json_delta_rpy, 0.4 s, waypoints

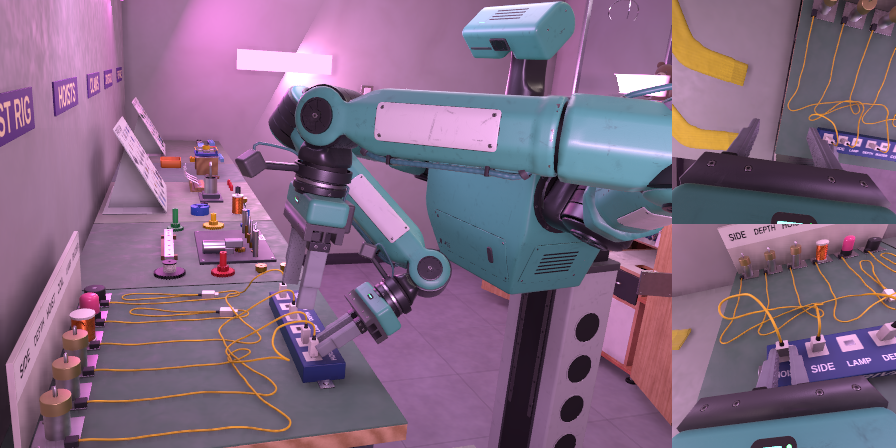R 481 106 50, 83 -10 -55, -13 -99 0, 16. L 583 259 220, 16 -2 -99, -11 -99 1, 70. Base. Camera 811 878 480, -39 -88 -26, -92 39 6

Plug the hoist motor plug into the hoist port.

{"right": {"position": {"x": 0.7, "y": -0.2, "z": -10.8}, "rotation": {"roll": -0.1, "pitch": 1.2, "yaw": 0.1}, "grip": 0.00}, "left": {"position": {"x": 0.9, "y": 0.3, "z": -0.6}, "rotation": {"roll": 0.0, "pitch": 0.1, "yaw": 0.0}}, "base": {"forward": -0.1, "left": 0.1, "turn_left": 0.0}}
